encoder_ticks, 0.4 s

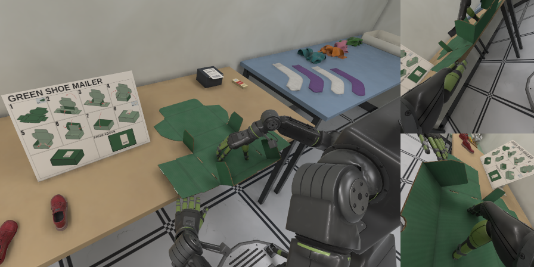R joints 26 19 -46 102 41 -69 -13, 419 7 795, 2 2 -100, 47 89 2, 96, tips 15 -14 122, 21 104 125, 4 106 125, -13 107 122, -28 103 103. L joints -42 37 16 116 79 -42 -57, 272 308 748, 16 -13 -98, -76 61 -21, 29, tips 55 -104 74, 26 -143 97, 4 -153 103, -18 -145 98, -40 -125 83. Torso joints 431. Base. Camera -10 579 1516, 57 -49 -66, -57 -81 12
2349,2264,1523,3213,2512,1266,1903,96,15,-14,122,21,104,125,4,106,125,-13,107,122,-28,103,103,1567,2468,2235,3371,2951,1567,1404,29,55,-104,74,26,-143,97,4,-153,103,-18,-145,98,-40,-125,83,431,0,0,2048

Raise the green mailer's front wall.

2353,2260,1514,3198,2513,1251,1902,88,15,-12,123,21,106,125,6,99,127,-13,107,122,-28,104,103,1634,2605,2264,3377,3108,1429,1341,29,55,-104,74,26,-143,98,4,-153,102,-19,-145,97,-41,-125,82,431,0,0,2048
